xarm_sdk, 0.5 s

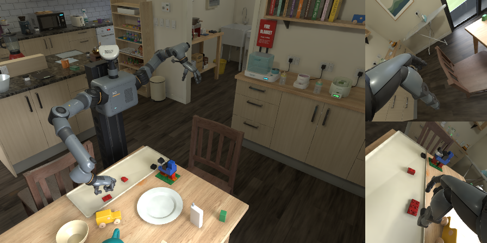R 515 -470 67, 0 2 -100, 35 94 2, 30, tips 18 15 108, 27 78 109, 6 44 75, -13 40 67. L 432 377 433, 1 0 -100, -97 -26 -1, 96, tips 17 13 122, 29 -106 123, 6 -107 125, -18 -107 121. Base. Camera 1451 -943 1106, -54 66 -52, 77 64 0
right.set_servo_cartesian([514.9, -469.6, 67.4, 179.1, -0.2, 159.7])
right.set_gripper_position(261)
right.move_thumb(17.6, 15.0, 107.8)
right.move_index(26.8, 78.1, 109.2)
right.move_middle(5.6, 43.8, 74.8)
right.move_ring(-13.1, 40.2, 66.6)
left.set_servo_cartesian([432.1, 377.5, 432.7, -179.4, 0.0, -75.2])
left.set_gripper_position(850)
left.move_thumb(16.9, 12.6, 122.0)
left.move_index(29.1, -106.0, 123.5)
left.move_middle(5.6, -106.9, 124.6)
left.move_ring(-18.0, -107.0, 121.0)
base.move(0.0, 0.0, 0.0)

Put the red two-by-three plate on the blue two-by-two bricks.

right.set_servo_cartesian([512.8, -472.3, 43.3, 179.7, 0.0, 159.2])
right.set_gripper_position(260)
right.move_thumb(17.6, 14.7, 107.7)
right.move_index(27.0, 77.8, 108.8)
right.move_middle(5.6, 43.8, 74.1)
right.move_ring(-13.1, 40.2, 66.7)
left.set_servo_cartesian([432.3, 378.0, 432.4, -179.4, 0.0, -75.2])
